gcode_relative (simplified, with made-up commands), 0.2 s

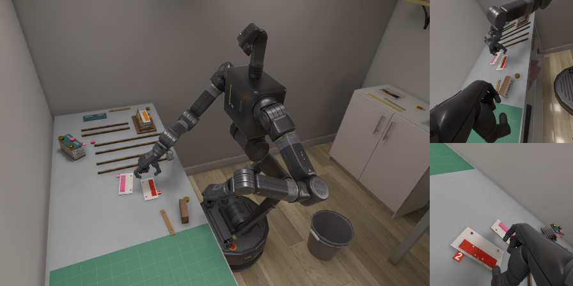R 523 44 872, 3 0 -100, 100 -4 3, 38, tips 14 11 113, 15 83 114, 6 43 74, -10 40 66, -21 39 59. L 329 381 965, -1 0 -100, -64 77 0, 13, tips 17 -27 106, 17 -67 108, 6 -43 74, -10 -40 66, -21 -39 60. Base. Camera 653 1018 1811, -34 -72 -61, -92 39 6

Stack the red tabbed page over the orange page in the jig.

T1 G91 G1 X0.3 Y16.5 Z-1.2 A0.0 B0.0 C0.0 S39.9
T2 G91 G1 X0.0 Y0.0 Z0.0 A0.0 B0.0 C0.0 S13.0
